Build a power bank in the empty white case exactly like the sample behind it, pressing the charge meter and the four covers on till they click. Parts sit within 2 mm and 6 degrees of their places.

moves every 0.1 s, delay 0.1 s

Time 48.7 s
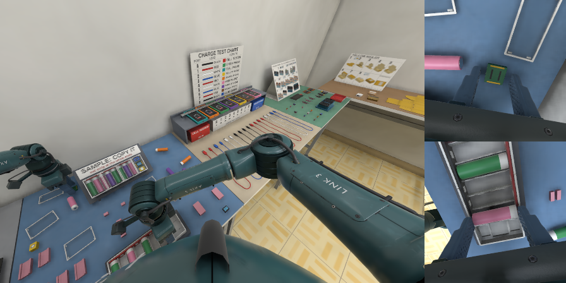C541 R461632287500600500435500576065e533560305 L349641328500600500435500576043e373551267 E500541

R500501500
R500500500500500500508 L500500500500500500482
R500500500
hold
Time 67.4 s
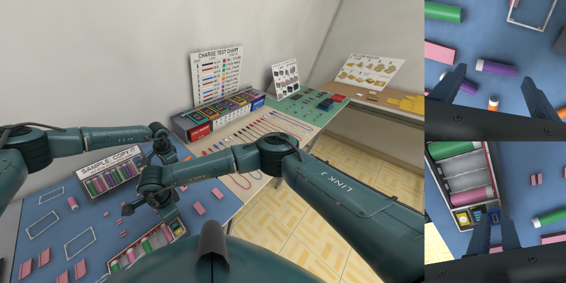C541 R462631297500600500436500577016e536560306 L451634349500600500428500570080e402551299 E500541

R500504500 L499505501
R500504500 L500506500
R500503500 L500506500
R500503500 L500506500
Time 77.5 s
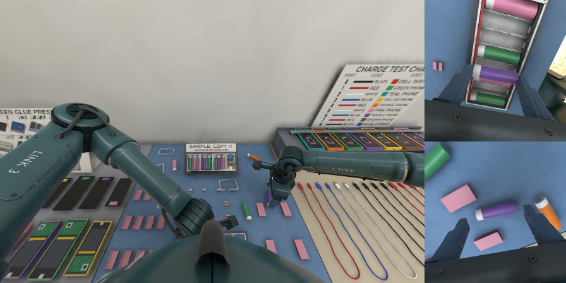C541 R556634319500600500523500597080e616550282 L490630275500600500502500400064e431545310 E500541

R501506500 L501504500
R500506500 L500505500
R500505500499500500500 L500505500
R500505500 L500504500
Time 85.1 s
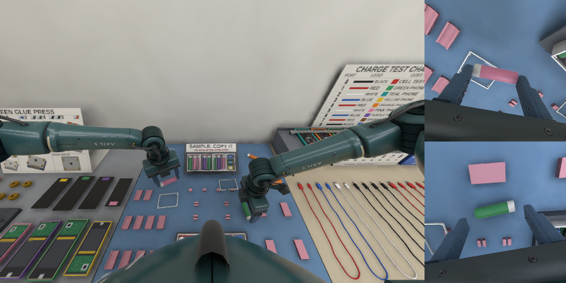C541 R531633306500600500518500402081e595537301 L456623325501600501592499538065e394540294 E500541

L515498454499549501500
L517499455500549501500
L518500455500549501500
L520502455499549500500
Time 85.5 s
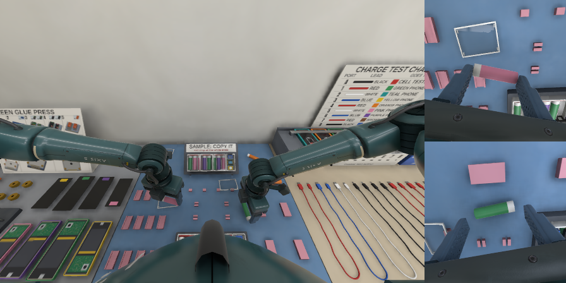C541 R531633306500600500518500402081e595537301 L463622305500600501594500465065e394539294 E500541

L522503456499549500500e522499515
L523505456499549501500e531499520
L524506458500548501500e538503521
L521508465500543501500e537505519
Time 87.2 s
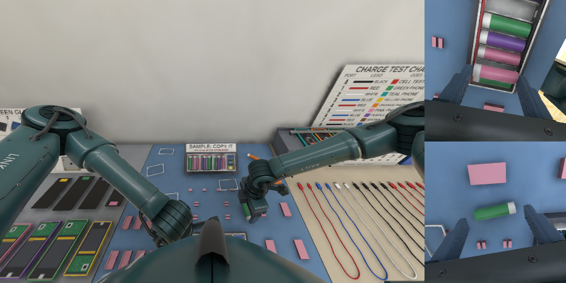C541 R531635306500600500518500402081e594538301 L480630275500600500502500400065e419544307 E500541

R500506500 L500504500
R500506500 L500504500
R500506500 L500505500
R500505500 L500504500
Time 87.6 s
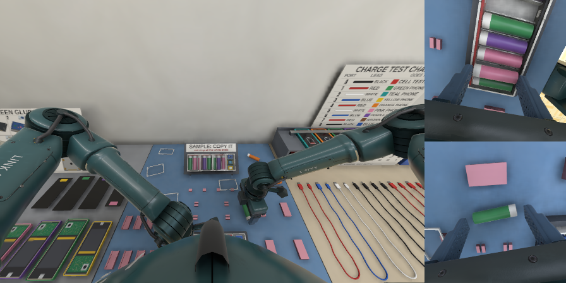C541 R531637306499600500518500402081e594540301 L480632275500600500502500400065e419546307 E500541

L500502500
R500501500
hold
R500500500500500500482 L500500500500499500508
hold
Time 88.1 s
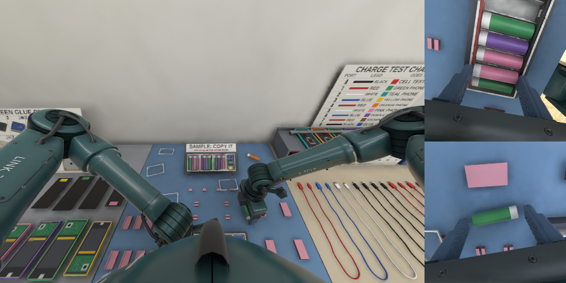C541 R531639306499600500517500402081e594541302 L480633275500600500502500400065e419547307 E500541

L500500500500500500500
hold
hold
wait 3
R499492499500499500500 L499493502
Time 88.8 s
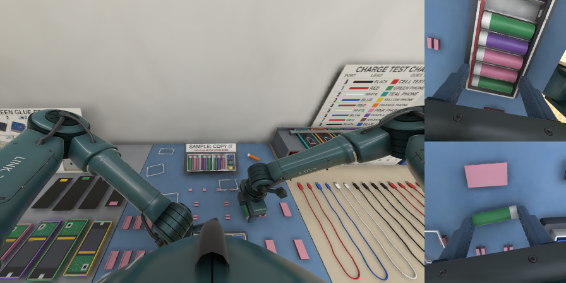C541 R531638306499600500517500402065e594541302 L479633275500600500502500400073e419547307 E500541

R498483498500496500500 L498486504500499500522
R495481495500484500500 L493486511500492500500
R491483491500470500500 L487489520500484500500
R486484487500459500500e486483506 L479491532500476499500
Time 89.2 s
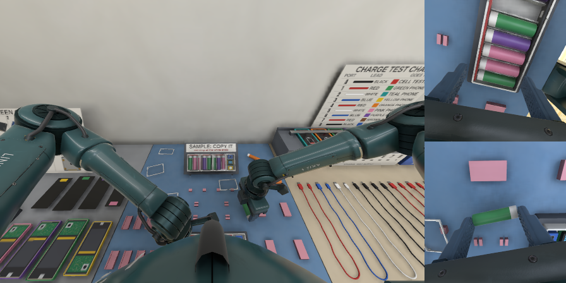C541 R530633305499600500528500404065e594538301 L478629278500600500507500400084e416543306 E500541

R483486484500453500500 L473492542500470499500
R482489483501450500500 L469495548500467500500
R482491482501450500500 L468497551500466500500
R482493482500450499500 L467498552500466500500
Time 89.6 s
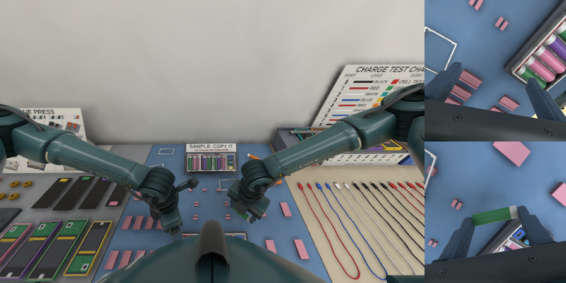C541 R525627300499600500577500436065e588531304 L469626292500600500542500409095e399538298 E500541

R482494482500450499500e473489508 L466499552500467500500
R481495481500450500500e472489507 L466501552501467500500
R482497481500451500500e472492506 L468503551501467500500
R482498482500451500500 L468504551500467500500
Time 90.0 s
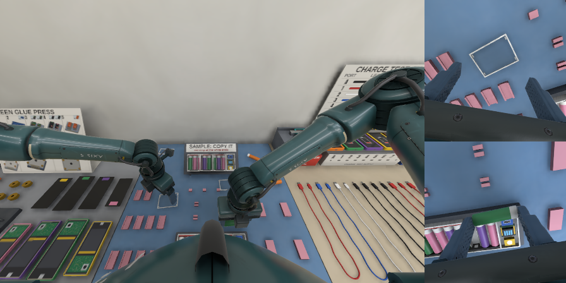C541 R516624290500600500599500517065e576527308 L452626318500600500585500448095e390538291 E500541

R482499482500450500500 L467506552500467500500
R482501482500450500500 L467508551501466500500e506506507
R482503483500450500500 L470509547501467500500e511506510
R484505485500452500500 L476511538501472500500
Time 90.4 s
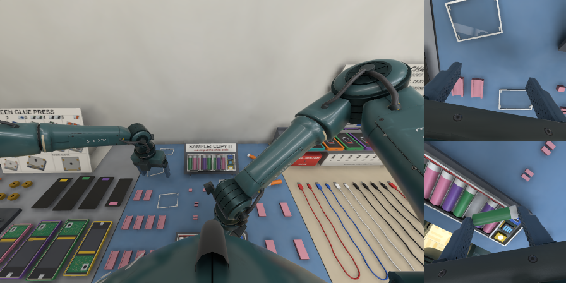C541 R508624282500600500560500580065e563525309 L438629340500600500600500497095e391541292 E500541

R486507487500457500500e472500500 L482513529501478500500
R491510491500471501500e477503499 L489513518500487500500
R496512495500487501500e487507500 L495512508
R499508497500496500500e495507501 L499508503501500501500
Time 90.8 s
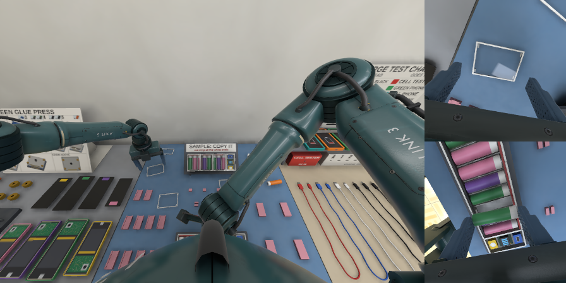C541 R502626277500600500506500600065e552525310 L430633353500600500596500529095e396545295 E500541

hold
hold
L500500500500500500500
L500500500
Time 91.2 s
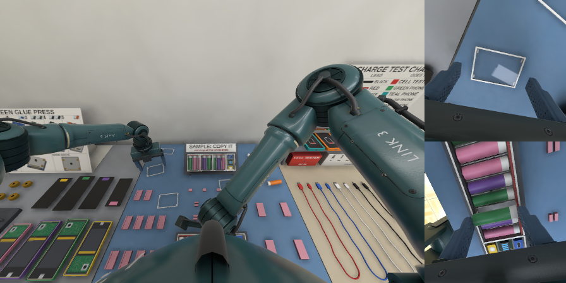C541 R502629276500600500499500600065e550527310 L429636354500600500595500531095e397546296 E500541

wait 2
R500501501 L501501500
R501502502 L501503500
R502503501 L501505501
R501504501 L501506501
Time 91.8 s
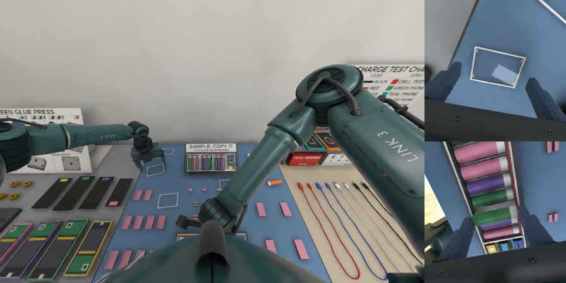C541 R502630276500600500499500600065e550528310 L429636354500600500595500531095e397546296 E500541

R500504500 L502506500
R500503500 L501505500
R500503500 L500505501
R500504500 L500506501
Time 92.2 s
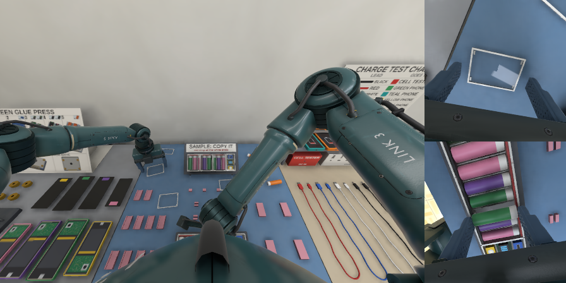C541 R502631276500600500499500600065e550529310 L430639354500600500595500531095e398548297 E500541

R500504500 L501506500
R500504500 L500505500
L500503500
R500501500 L500502500
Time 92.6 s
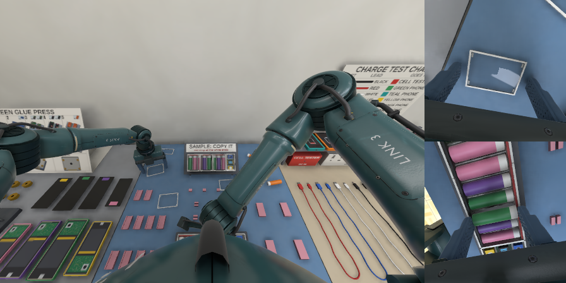C541 R502633276500600500499500600065e550530310 L430641355500600500595500531095e399549297 E500541

hold
hold
R500500500500500500508 L500500500500500500480
hold
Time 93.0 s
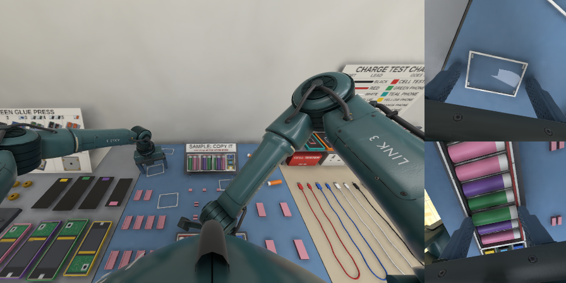C541 R502633276500600500499500600065e550530310 L430642355500600500595500531095e399549297 E500541

hold
hold
hold
hold
R500493501 L501491499
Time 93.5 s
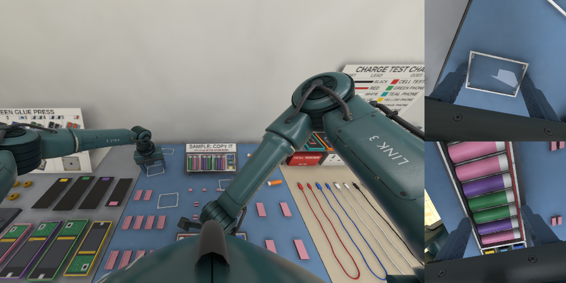C541 R502633276500600500499500600073e550530310 L430642355500600500595500531077e399549297 E500541

R501486504500501500522 L502483497500499500500
R503485511499509500500 L506481490500495500500
R505487520498517500500 L511483481500490500500
R509490533497526499500 L518484469500484500500
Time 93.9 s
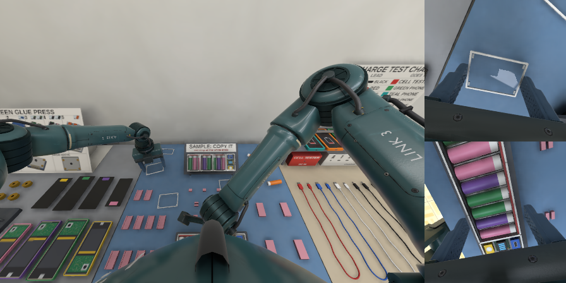C541 R503629279500600499505501600085e553527310 L431636353500600500594500534077e397546296 E500541

R512492543496533499500 L525484459500480499500
R514495551496537498500 L529486452500478499500
R515499556496539497500 L531489449499477500500
R515503557496540497500e517507498 L531492447499477500500
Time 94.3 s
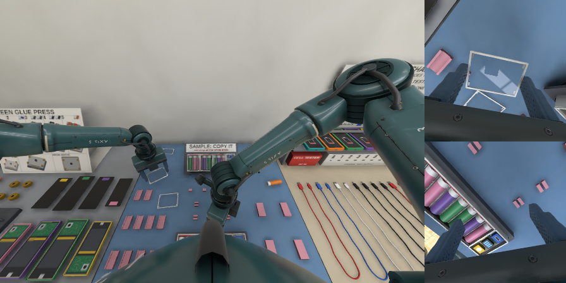C541 R507625297500600494550505587095e567525309 L441629336500600501581499558077e391540291 E500541

R515505555496539496500 L531494448499477500500e501494501
R514508554496539495500 L532495447499477499500
R513511550496536495500 L533497448500477499500
R511513539497530496500 L532499448500476500500
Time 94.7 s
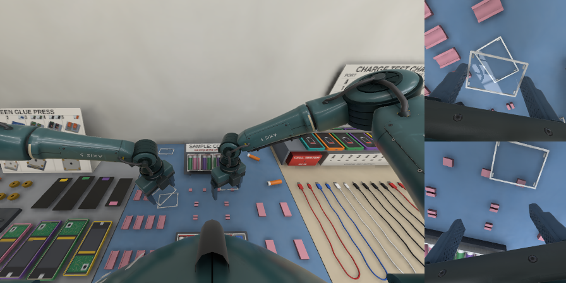C541 R513627321501599487591505542095e572530309 L455626313500600500556500583077e391538292 E500541

R508514528499523496500 L532500448499476500500
R505514516500513497500 L531503448499477500500
R502513507500505499500 L530505449500477499500e533521519
R500508502 L526507458500479499500e532522516
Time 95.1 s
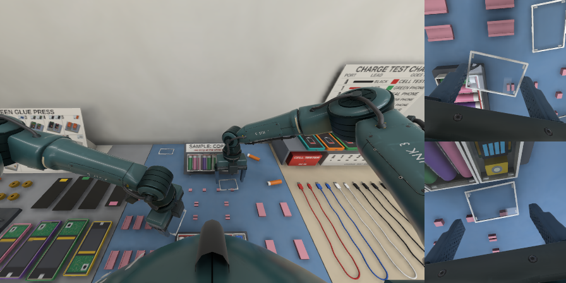C541 R517633334501599483600500508095e570537310 L469626290499600500524500597077e400543298 E500541

R500503501 L520510468499482500500e527525511
L511512481499489500500e517520505
L505512491e510511502
L502507497e503504501
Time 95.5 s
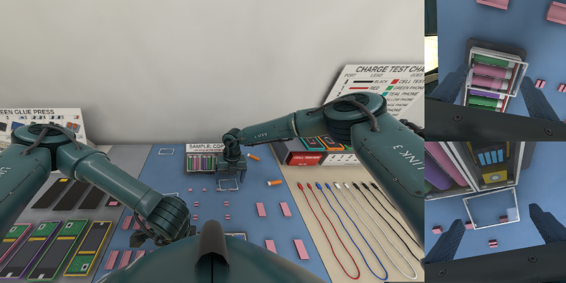C541 R517635335501599483600500507095e569539310 L478629275500600500499500600077e412553303 E500541

Le500502500
hold
hold
hold
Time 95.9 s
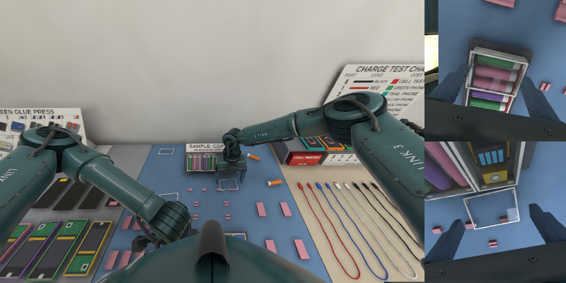C541 R517635335501599483600500507095e569539310 L478631275500600500499500600077e413554304 E500541

R499501500 L500501501
R499503500 L500502502
R499505500500500499500 L500503502
R499506500 L500503501
R498505500 L500503500
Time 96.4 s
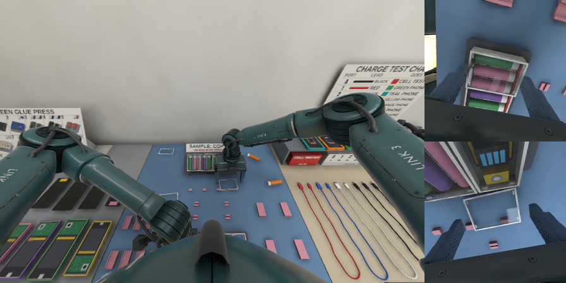C541 R517636335501599483600500507095e569539310 L478632275500600500499500600077e412555303 E500541

R499505500 L500503500
R499506500e500508500 L500503500
R500506500e501510500 L500503500
R501504500e502508500
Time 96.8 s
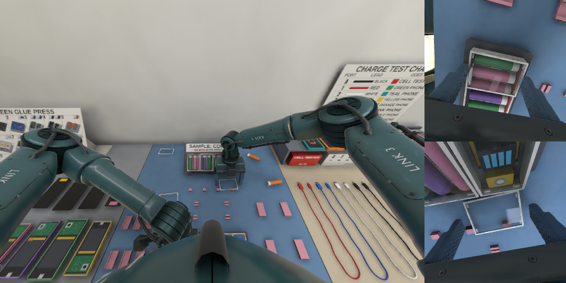C541 R516638335502599483600500507095e568542311 L479633275500600500499500600077e412555303 E500541

R501502500 L500502501
hold
hold
hold
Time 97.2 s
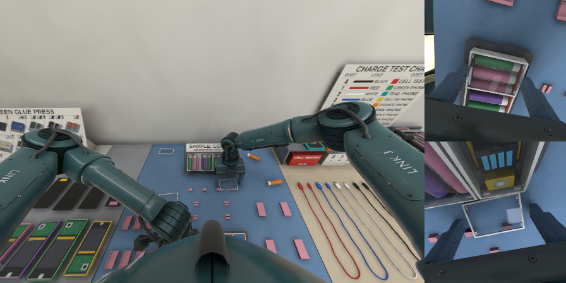C541 R516640335501599483600500507095e569544310 L479633275500600499499501600077e412555303 E500541

L500500500500500500500
hold
hold
hold
R500500500500500500480 L500500500500500500509
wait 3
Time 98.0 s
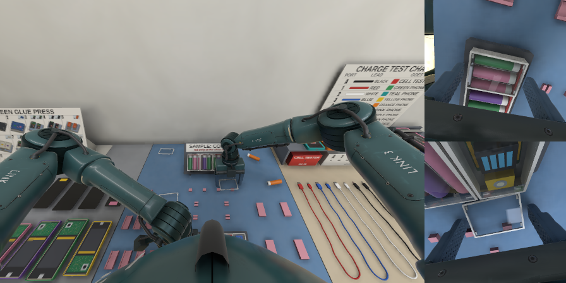C541 R516640335501599483600500507086e569544310 L479633275500600499499501600086e412555303 E500541

hold
hold
L500499500
R500495500 L499494501500499500500
R500488500 L496487503501497500471
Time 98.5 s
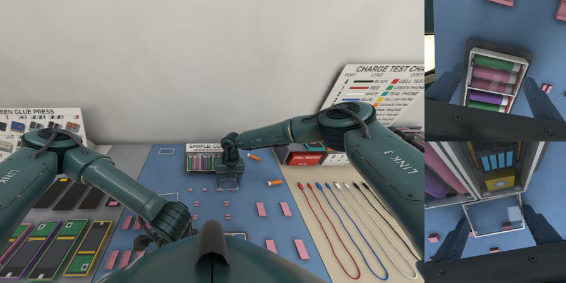C541 R516640335502599483600500507078e569544310 L479633275500600499499501600086e412555303 E500541

R500480500 L486483508501490500500
R500475500 L474484514500481500500
R500472500 L461487522500473500500
R499472499500499500500 L451490527500469500500
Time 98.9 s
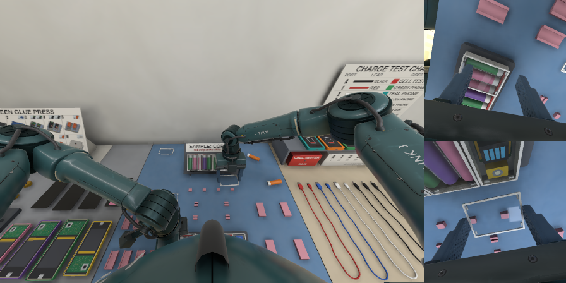C541 R516630335501599484600500507078e571539310 L470626280500600500478500597059e403551300 E500541

R497477493500494500500 L450493527500471500500e449484456
R494484485500488501500 L456495524500476500500e461486460
R490489472500479502500 L468496518500484500500
R485492460500470503500 L480497511500492500500
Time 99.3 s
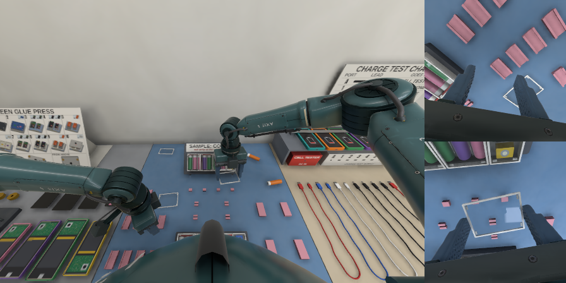C541 R515622332502599484599500516078e573532309 L452623290500600500444500583057e381544281 E500541

R480496450501463504500e493489500 L490499505
R478499445502460505500e487490501
R478503443503459504500
R477506442503459504500
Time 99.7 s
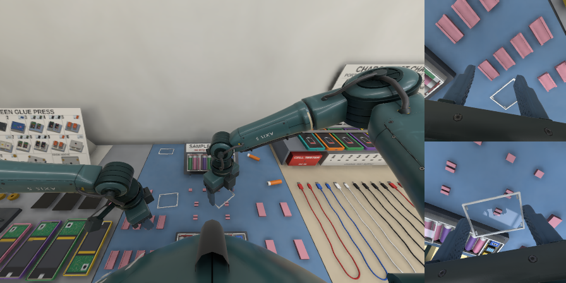C541 R506620308504599489571505570078e570528309 L446623293500600500438501578057e377543276 E500541

R477509444504461505500
R478512446504462505500
R482515456504467504500
R487516467503473503500e466507499
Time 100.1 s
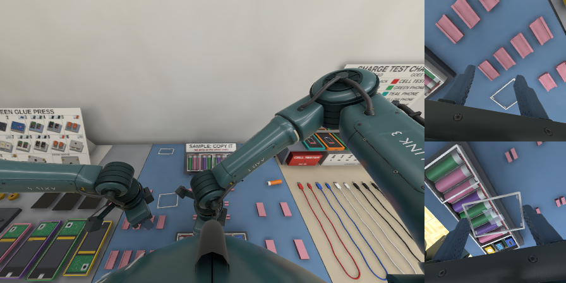C541 R497624284502600497519503598078e557529310 L447623293500600500438500578057e377543276 E500541

R492515481502484502500e478508499
R496514491501494501500e489510500
R499509497
hold
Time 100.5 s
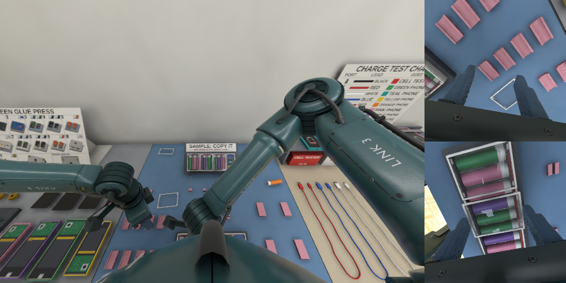C541 R494631276500600500499500600078e546533310 L447622293500600500438500578057e377543276 E500541

hold
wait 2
R500501500
R500503500499499500500
R500504500
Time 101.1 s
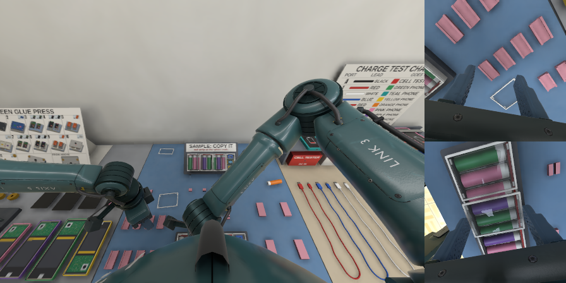C541 R494631276500600500499500600078e546533310 L447622293500600500438500578057e377543276 E500541

R500504500
R500504499
R500504500
R500503500
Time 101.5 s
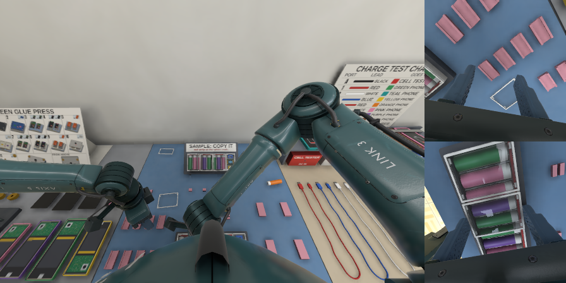C541 R494633276500600499498501600078e546535310 L447622293500600500438500578057e377543276 E500541

R500502500
hold
hold
R500500500
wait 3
R500500500500500500509
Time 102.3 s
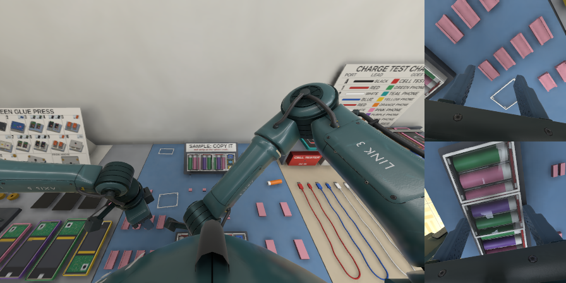C541 R494633276500600499498501600078e546535310 L447622293500600500438500578057e377543276 E500541

hold
hold
hold
R500499500
R500494500
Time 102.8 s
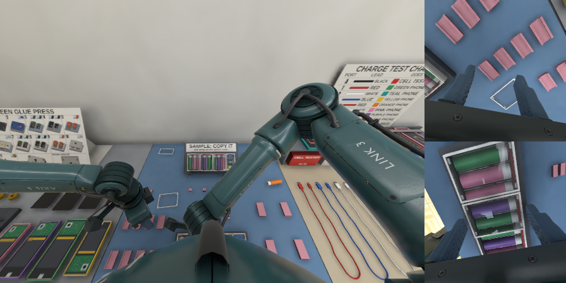C541 R494633276500600499498501600087e546535310 L447622293500600500438500578057e377543276 E500541

R500488500500501500500
R500482500500503500500
R500479500500504500500
R500481501501504500500
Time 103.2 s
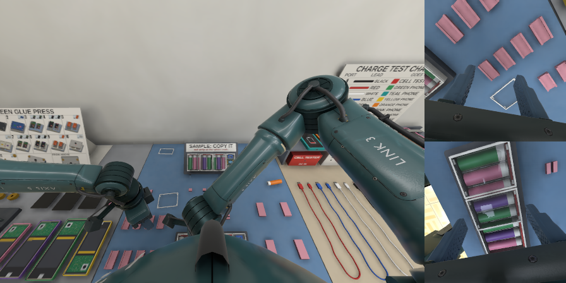C541 R494627276500600499501501600087e547532310 L447622293500600500438500578057e377543276 E500541

R500487500
R500494500
hold
hold
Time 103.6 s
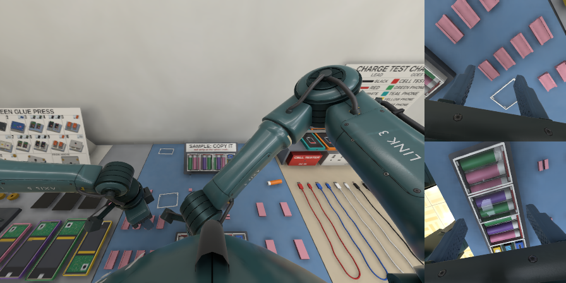C541 R494622276500600500504500600087e549528310 L447622293500600500438500578057e377543276 E500541

hold
B499500496
B497499486
B495498474
L501499500 B493497461
B490497451
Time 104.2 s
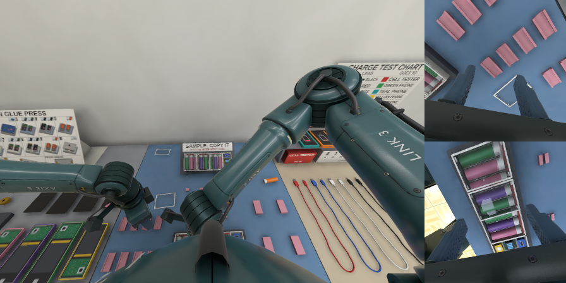C541 R494622276500600500504500600087e550528309 L447623293500600500438500578057e379543277 E500541

B488497442
B487497434
B486496428
B486496425
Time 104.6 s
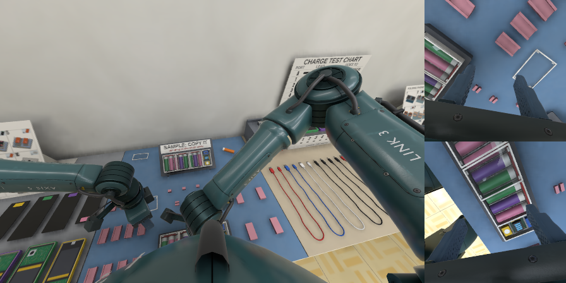C541 R494622276500600500504500600087e549528310 L447622293500600500438500578057e378543276 E500541

L500500500 B485496424
B485496426
B486496429
B487496433
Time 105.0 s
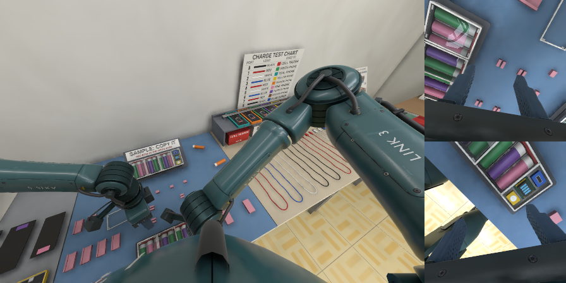C541 R494622276500600500504500600087e549528310 L447622293500600500438500578057e377543276 E500541

B489496441
B490497450
B492498460
B494498471
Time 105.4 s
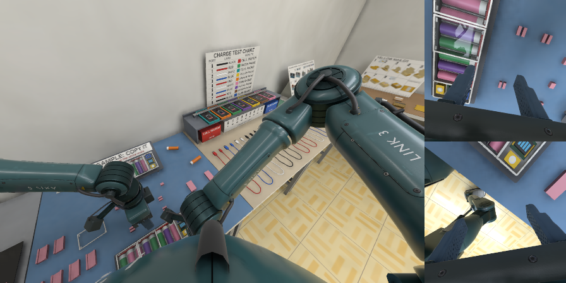C541 R494622276500600500504500600087e548528310 L446622293500600500438500578057e377543276 E500541

B497499483
hold
hold
hold
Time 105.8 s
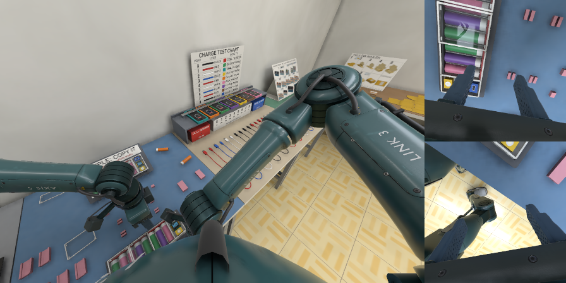C541 R494622276500600500504500600087e548528310 L446622293500600500438500578057e377543276 E500541

hold
R509500501500502500500 L494498502
R519500501500504500500 L484496504
R532500502500506500500 L471493507
